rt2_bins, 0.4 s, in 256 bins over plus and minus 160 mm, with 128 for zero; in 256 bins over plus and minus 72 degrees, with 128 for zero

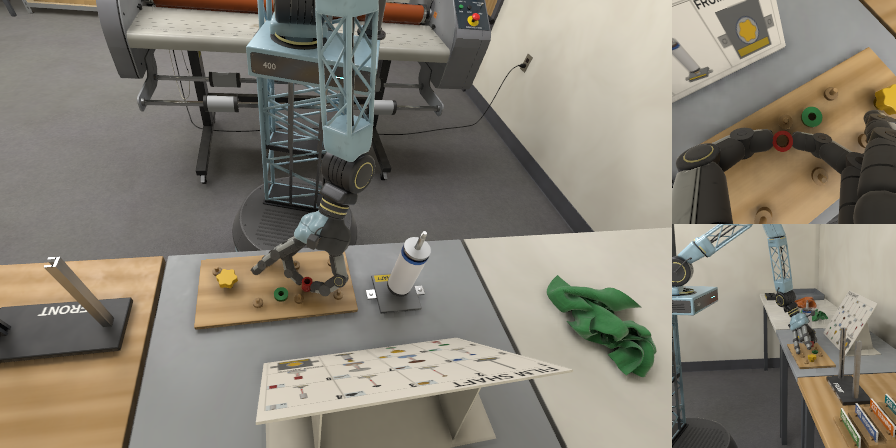R 692 150 41, 53 -18 -83, -30 -95 1, 19, tips 0 -24 157, 30 109 169, 0 18 159, -30 117 163. Base. Camera 1073 194 701, -66 0 -75, -13 99 11

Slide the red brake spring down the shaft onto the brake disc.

0 121 144 166 128 128 136 248 128 127 128 128 126 129 128 131 129 128 121 133 128 128 128
